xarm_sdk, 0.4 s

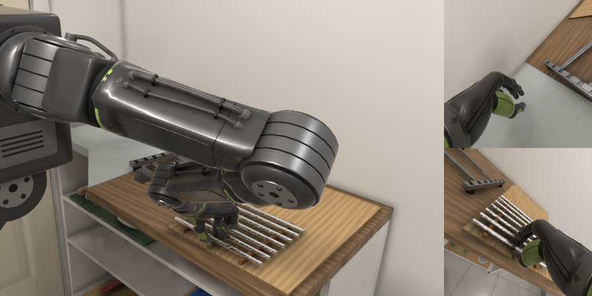R 332 -251 28, 17 0 -99, 99 0 17, 14, tips 15 32 124, 24 61 125, 6 61 125, -10 40 66, -21 39 60. L 576 286 97, 9 -4 -99, -95 30 -10, 14, tips 15 -32 125, 24 -61 126, 6 -61 126, -10 -40 66, -22 -39 60. Base. Camera -238 -731 524, 72 59 -37, 65 -76 4
right.set_servo_cartesian([331.7, -251.1, 28.4, 170.4, 0.2, 89.9])
right.set_gripper_position(124)
right.move_thumb(14.9, 32.2, 124.1)
right.move_index(23.7, 61.1, 125.4)
right.move_middle(6.4, 61.2, 125.3)
right.move_ring(-9.6, 40.3, 66.0)
right.move_little(-21.5, 38.7, 59.6)
left.set_servo_cartesian([575.7, 285.6, 96.6, -174.1, -0.5, -107.6])
left.set_gripper_position(120)
left.move_thumb(15.3, -32.4, 124.6)
left.move_index(24.0, -60.9, 125.6)
left.move_middle(6.3, -61.0, 125.6)
left.move_ring(-9.8, -40.0, 66.3)
left.move_little(-21.7, -38.7, 60.0)
base.move(0.0, 0.0, 0.0)

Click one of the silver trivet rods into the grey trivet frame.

right.set_servo_cartesian([331.3, -251.3, 27.8, 170.4, 0.2, 89.9])
right.set_gripper_position(51)
right.move_thumb(14.9, 36.2, 124.1)
right.move_index(23.7, 56.1, 125.4)
right.move_middle(6.4, 56.2, 125.2)
right.move_ring(-9.7, 40.3, 66.1)
right.move_little(-21.3, 38.8, 59.4)
left.set_servo_cartesian([575.6, 285.7, 96.6, -174.1, -0.5, -107.6])
left.set_gripper_position(122)
left.move_thumb(15.5, -32.4, 124.6)
left.move_index(23.5, -61.2, 124.9)
left.move_middle(6.3, -61.4, 124.9)
left.move_ring(-9.9, -40.0, 66.4)
left.move_little(-21.5, -38.8, 60.1)
